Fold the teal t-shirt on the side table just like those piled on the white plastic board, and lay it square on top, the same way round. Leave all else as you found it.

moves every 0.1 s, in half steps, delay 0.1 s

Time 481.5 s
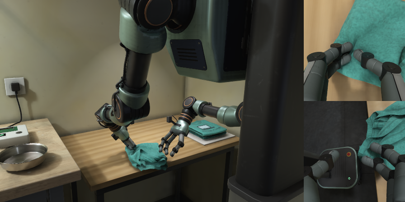C514 R518611482451571450449523583044t500465646i512534647m488518643e589559445 L479622513546582535552507415001t500506643i512489647m488487647e484547425

R512452521512500499500m500515504 Lt500506503m500498501
R509460529514498502500m500510502
R506466535516498502500 Li500500499m500499500
R503474543516500502500
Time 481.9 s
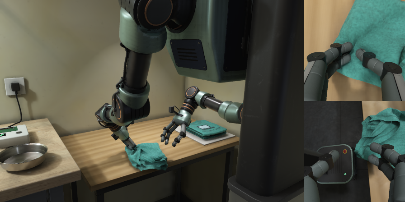C514 R520601489451575457448515584051t500465646i512534647m488533647e591559446 L479622513546582535552507415006t500511645i512489647m488487647e485547425

R501482548516500502500 Lm500499500
R500490550516500502500m500501500 Lm500499500
R500494550516498502500 Lm500500501
R498496550514500502500 Lm500501500
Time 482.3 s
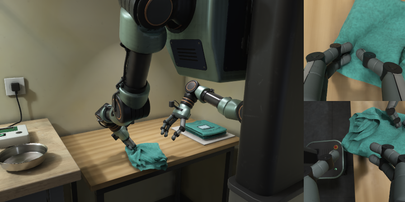C514 R520599498450579464448506585052t500465646i512534647m488533647e591559450 L479622513546582535552507415006t500511646i512489646m488487647e485547425

R499498546512500499500
R497500540512500501500
R498502532510500501500
R500500518506500501500
